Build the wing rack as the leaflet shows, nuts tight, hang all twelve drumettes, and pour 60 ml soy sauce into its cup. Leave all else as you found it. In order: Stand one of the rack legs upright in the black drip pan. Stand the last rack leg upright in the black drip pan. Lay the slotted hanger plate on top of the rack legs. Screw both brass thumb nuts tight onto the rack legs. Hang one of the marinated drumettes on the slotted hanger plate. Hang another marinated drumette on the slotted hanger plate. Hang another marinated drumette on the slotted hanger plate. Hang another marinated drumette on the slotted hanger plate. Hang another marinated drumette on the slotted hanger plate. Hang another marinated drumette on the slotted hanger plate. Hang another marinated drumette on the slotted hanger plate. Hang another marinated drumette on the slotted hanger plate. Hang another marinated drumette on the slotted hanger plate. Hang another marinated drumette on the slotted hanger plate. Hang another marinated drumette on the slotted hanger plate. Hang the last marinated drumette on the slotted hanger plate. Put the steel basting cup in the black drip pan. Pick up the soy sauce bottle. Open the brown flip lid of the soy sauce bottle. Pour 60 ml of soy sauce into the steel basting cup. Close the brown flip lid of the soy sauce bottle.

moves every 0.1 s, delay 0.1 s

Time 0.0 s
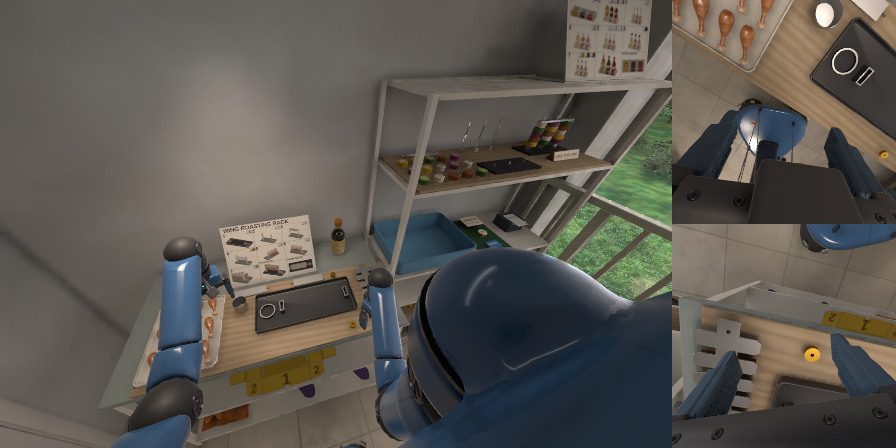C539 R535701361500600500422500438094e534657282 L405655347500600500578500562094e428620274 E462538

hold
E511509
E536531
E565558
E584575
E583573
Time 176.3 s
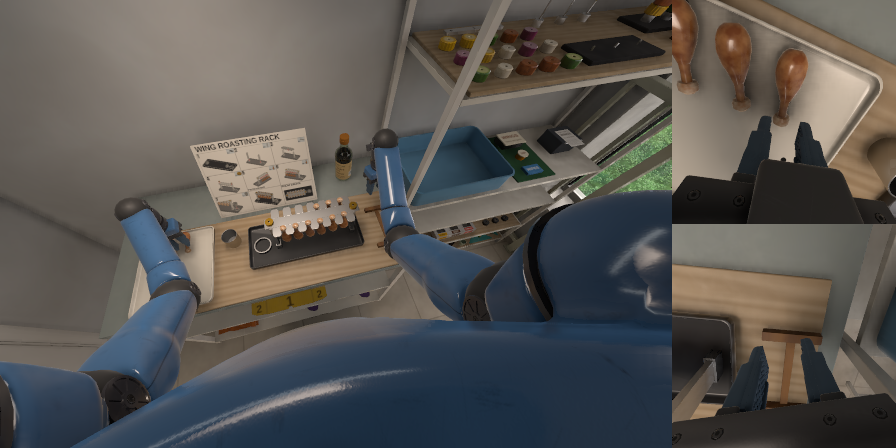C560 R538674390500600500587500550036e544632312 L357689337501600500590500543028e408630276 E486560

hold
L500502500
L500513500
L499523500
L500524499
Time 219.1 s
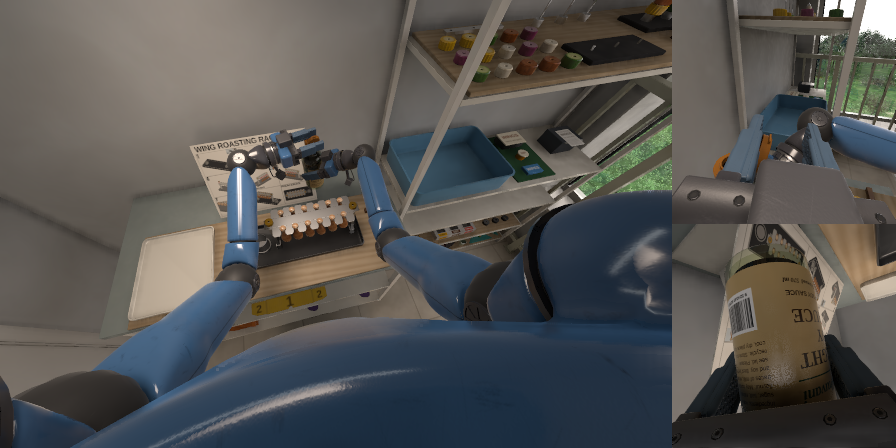C560 R473656402415547522474499403080e538633310 L487611389589501545545514412044e440633286 E486560

hold
hold
hold
L501498499
hold
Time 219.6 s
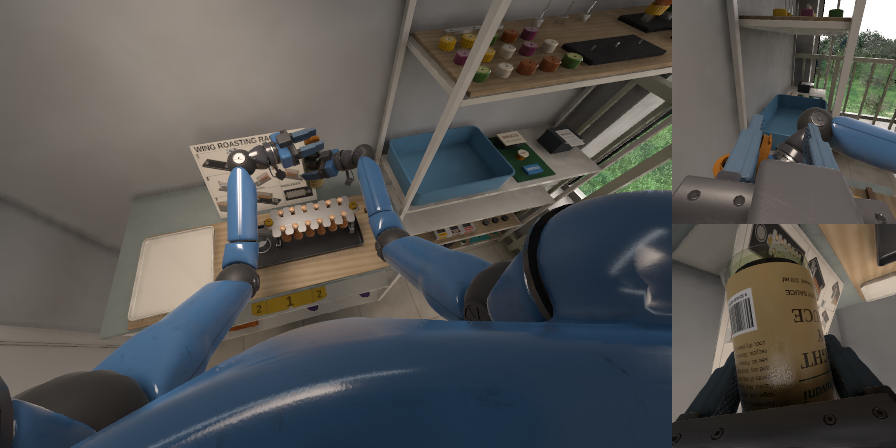C560 R473657402415547522474499403080e538633310 L488611390589501545545514412044e440632286 E486560

hold
hold
L495499496
L488499493
L477498490
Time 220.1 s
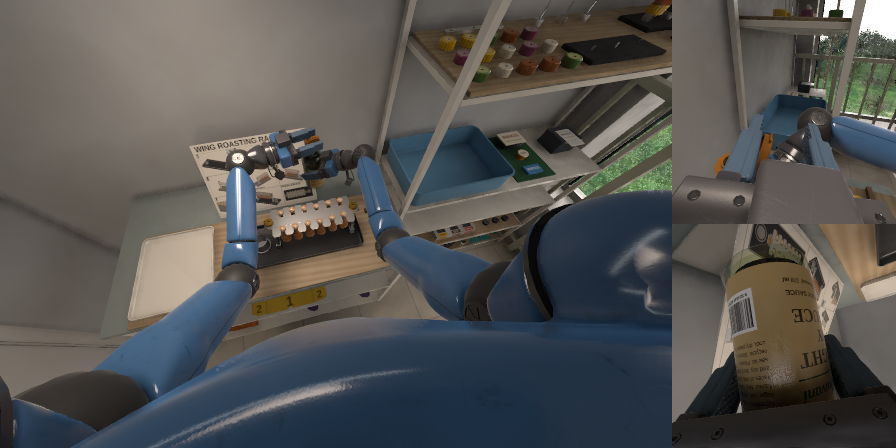C560 R473657402415547522474499403080e538633310 L484611388589501545545514412044e439633285 E486560

L467500487498501500516
L460515483485505499500
L457531480471509498500
L456543478461509498500
R498496497499500500500 L456550477456508500500
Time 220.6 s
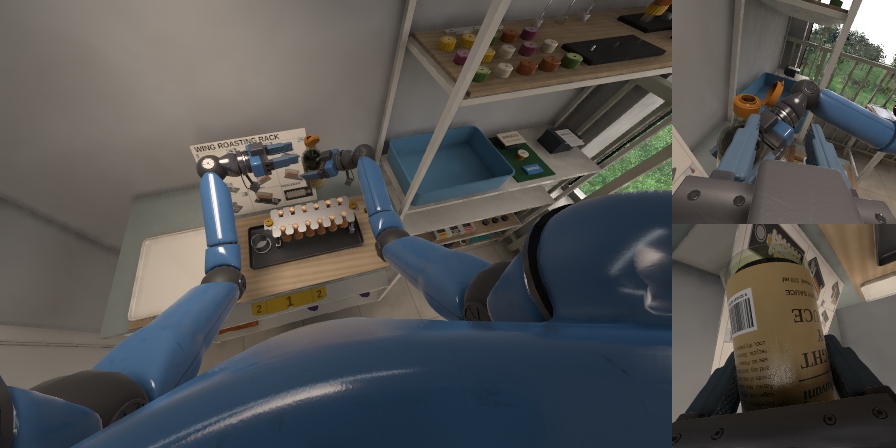C560 R473656402415547522474499403080e538633310 L464623380593514533536479409060e430632285 E486560

R485485485495501501500 L456554476454505501500
R470473471490502502500 L457555475452501503500
R462465460486502503500 L457555473452498505500
R461463453484502503500 L456553471453496507500
R464465449483502503500 L456551469453493509500
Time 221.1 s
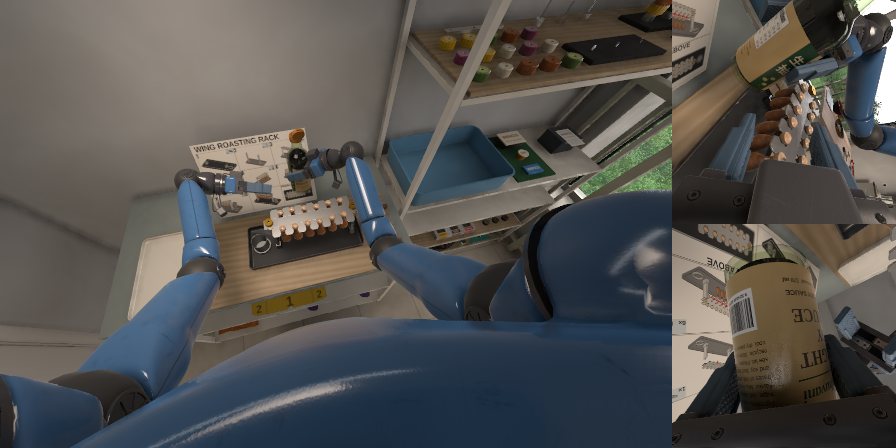C560 R457644387414549516471479407080e533636304 L440654367592538508538417460060e418626289 E486560

R467469447482502504500 L457550468454491511500
R469474444481502504500 L457549465455490513500
R470481440480503504500 L459545464459490515500
R471491438480503504500 L469533471471492513500
R472502437480502504500 L480520480483495510500
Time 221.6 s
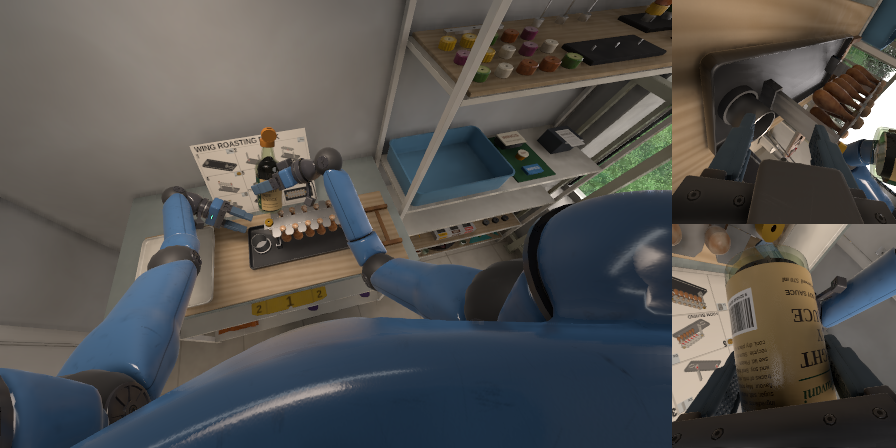C560 R440633356411546503469445423080e529641292 L418678349582556487557425534060e408618292 E486560

R473514439481502504500 L489511489491498506500
R474524443482503504500 L495505495495499503500
R476533448484502503500 L499501498498500502500
R477539453485502503500 L500500499
R478544457487502502500
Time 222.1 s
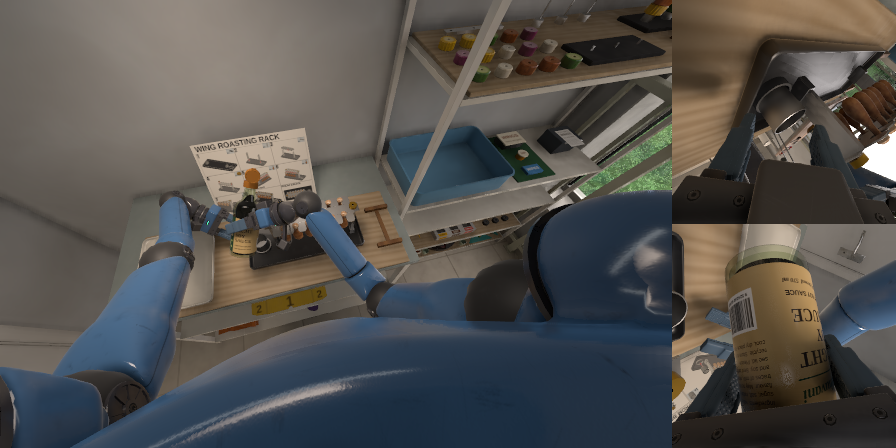C560 R423651324408539493470420449080e532647275 L414681346579559483560432542060e407616293 E486560

R478547459488502502500
R479550462489501502500
R481550466491501502500
R486538475494501501500
R492524485496501500500
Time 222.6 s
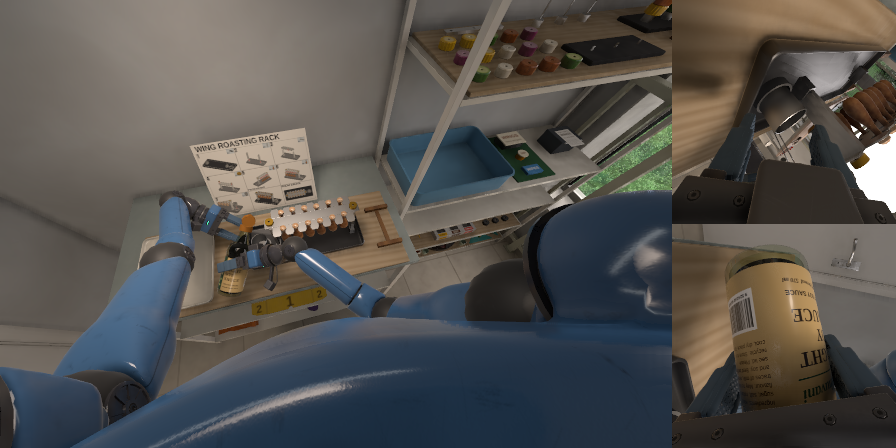C560 R413674307407535489471412463080e534648268 L414681346579559483560432542060e407616293 E486560

R497512493498500500500
R499506497
R500501498
hold
hold
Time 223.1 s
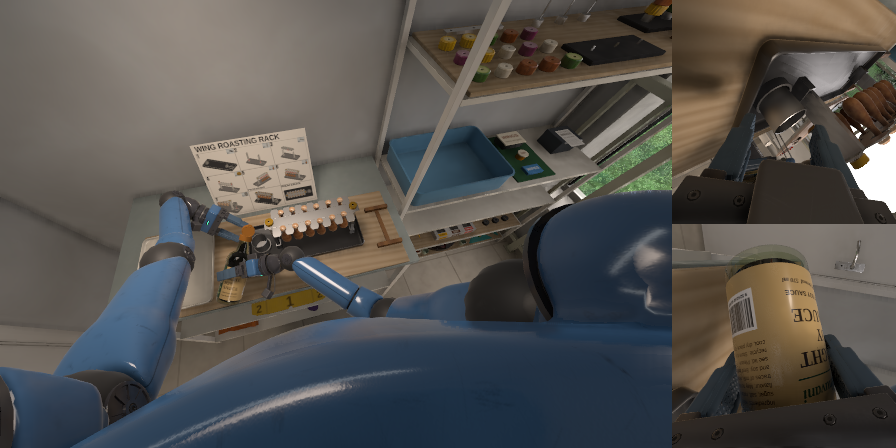C560 R412678305407535488471411464080e533648268 L414681346579559483560432542060e407616293 E486560

hold
hold
hold
R501498500499500501500 L501500501
hold
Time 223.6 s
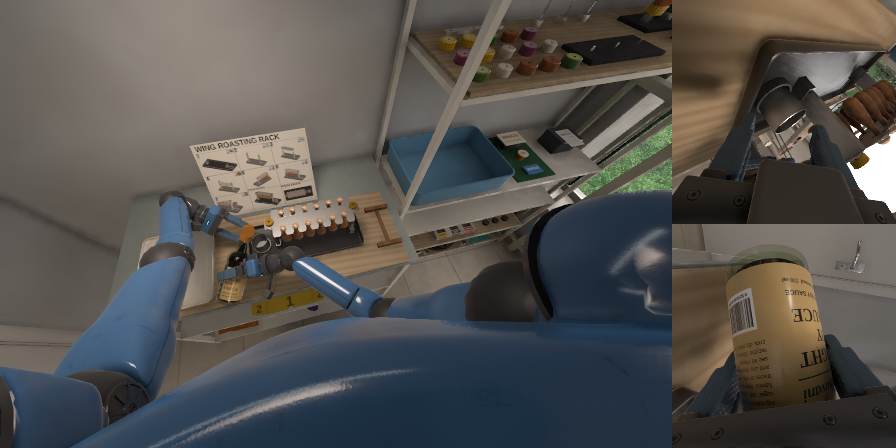C560 R412678305407534488471411465080e533648268 L414682346579559483560432542060e407616293 E486560

hold
R501497499
hold
hold
hold
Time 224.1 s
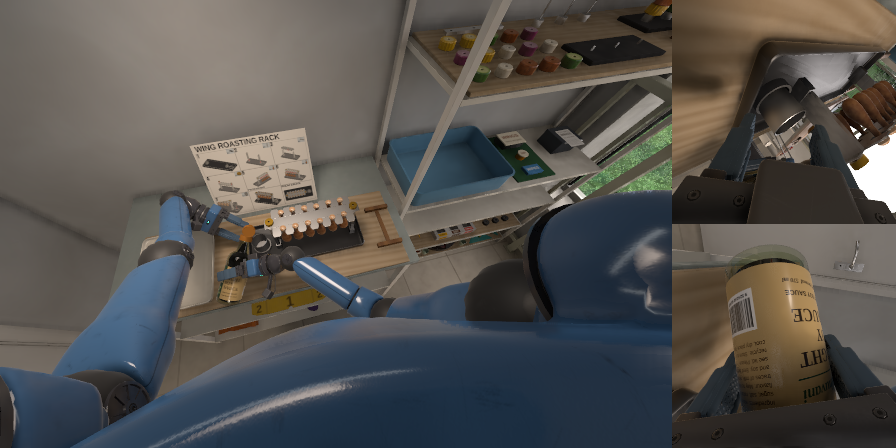C560 R412678305407534488472411465080e533648268 L414682347579559483560432542060e407615294 E486560

hold
hold
hold
hold
hold
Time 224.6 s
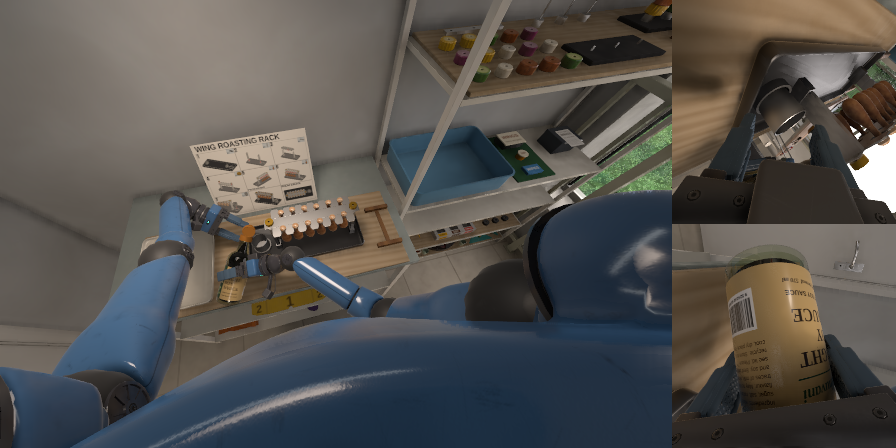C560 R412678305407534488472411465080e533648268 L414682346579559483560432542060e407615294 E486560

hold
hold
hold
hold
R501502499496500501500
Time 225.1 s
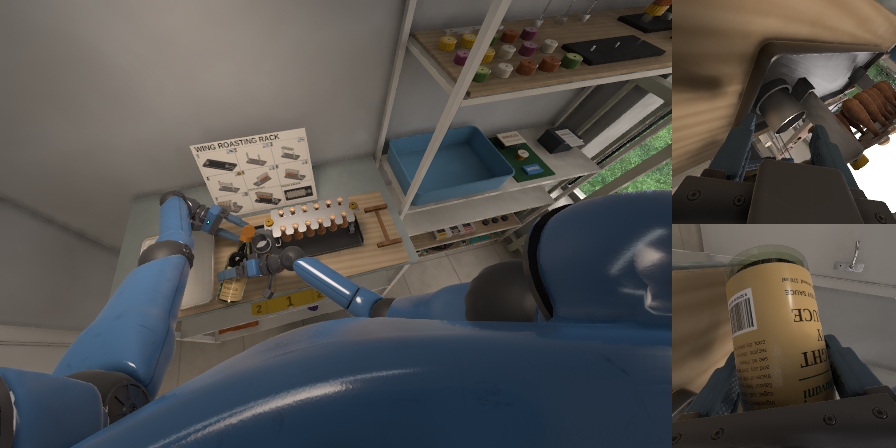C560 R412678305407534488472411465080e533648268 L414682346579559483560432542060e407615294 E486560

R500506499492500502500
R500508501491500503500
R501508501492500503500
R502507500493500502500
R501503499494500501500
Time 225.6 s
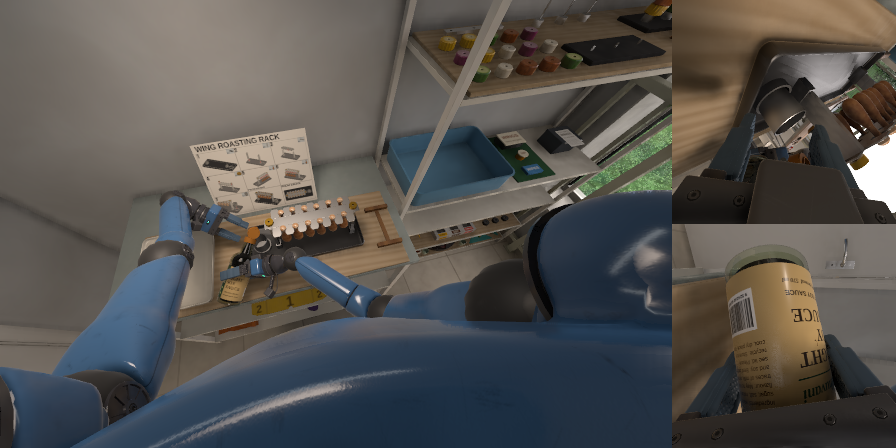C560 R412683305405528483476405479080e531648270 L414682346579559483560432542060e407615294 E486560

R500500499496500501500
R500499498497500501500
R501499498498500501500
R501500499498500501500
R501500499497500501500
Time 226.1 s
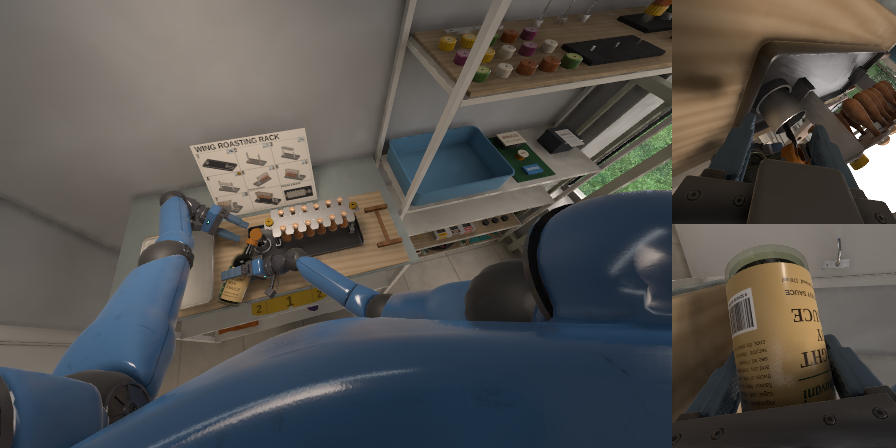C560 R412684305405525482477404485080e530647271 L414682347579559483560432542060e407615294 E486560

R500499499
R500498499499500500500
R501498499
hold
hold
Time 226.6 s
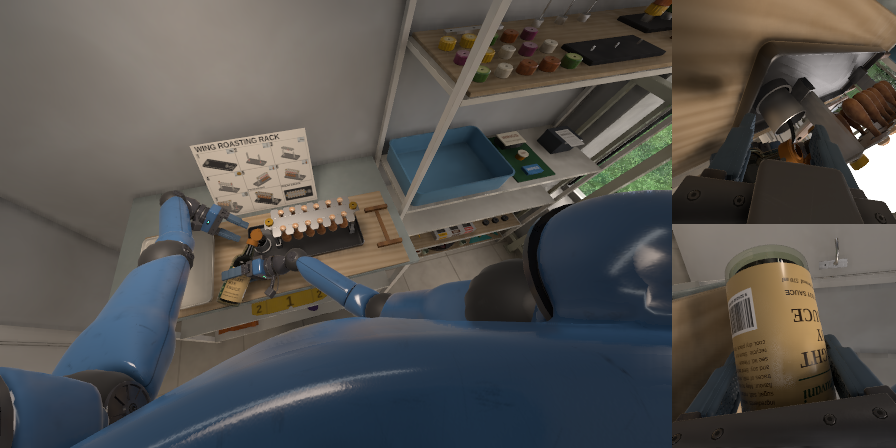C560 R412685305405525481477404487080e530647271 L414682347579559483560432542060e407615294 E486560

hold
hold
hold
R501497500501500500500
hold
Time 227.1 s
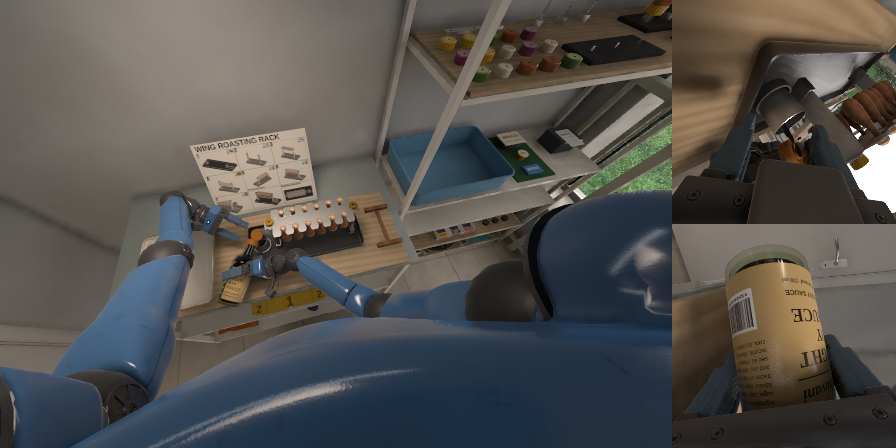C560 R412685305405525481477404486080e530647271 L414682346579559483560432542060e407615294 E486560

hold
hold
hold
R500498499499500501500
hold
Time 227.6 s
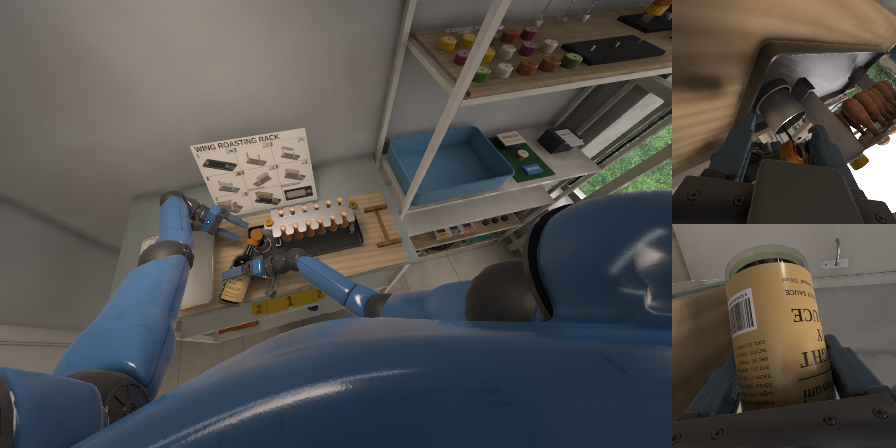C560 R412685305405524481478403487080e530647271 L414682346579559483560432542060e407615294 E486560

hold
hold
hold
hold
hold
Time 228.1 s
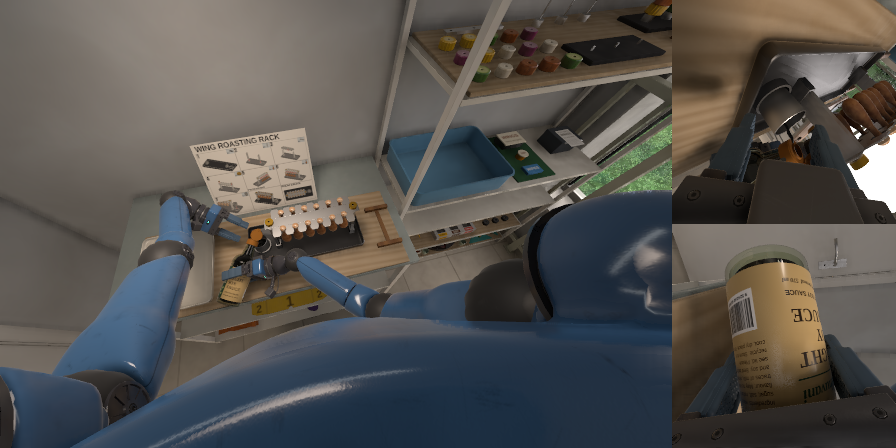C560 R412685305405524481478403487080e530647271 L414682346579559483560432542060e407615294 E486560

hold
hold
R501499499499500500500
hold
hold
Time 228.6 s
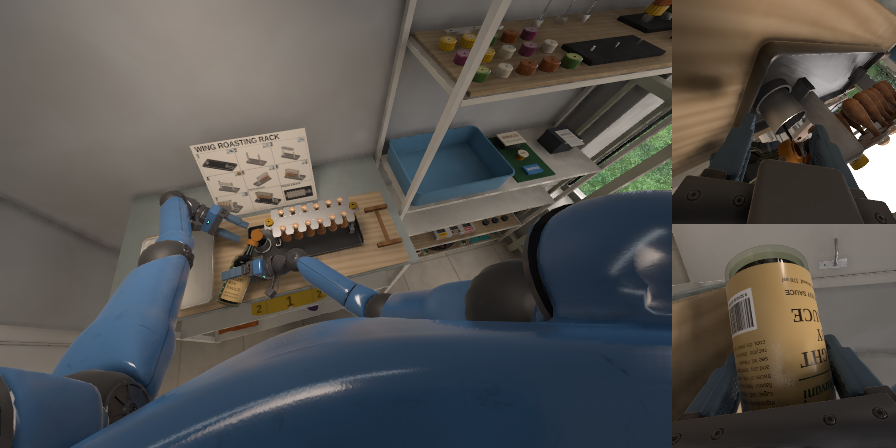C560 R412685304405524481478403488080e530647271 L414682346579559483560432542060e407615294 E486560

hold
hold
hold
R500498500499500501500
hold
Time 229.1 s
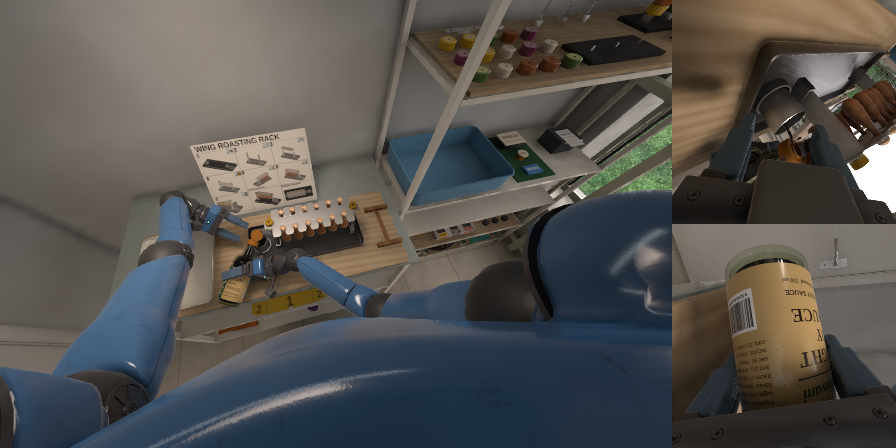C560 R412685305405524481478403488080e530647271 L414682347579559483560432542060e407615294 E486560

R501498499
hold
hold
hold
hold
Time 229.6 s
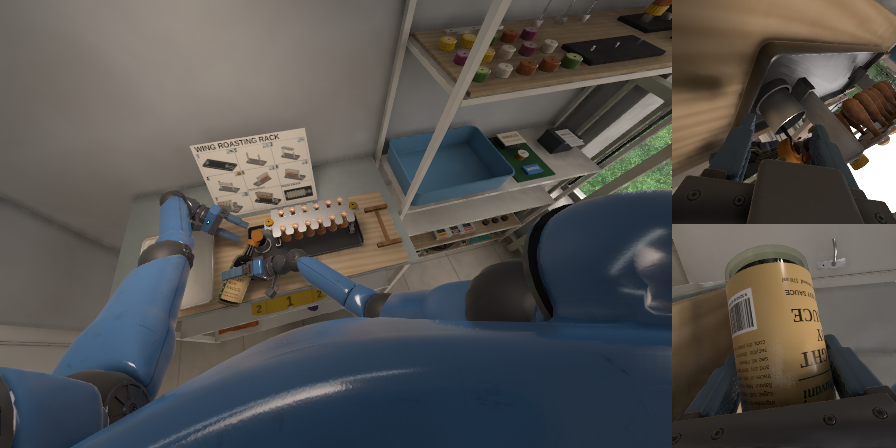C560 R412685304405524481478403488080e530647271 L414682347579559483560432542060e407615294 E486560

hold
hold
R501498500
hold
hold
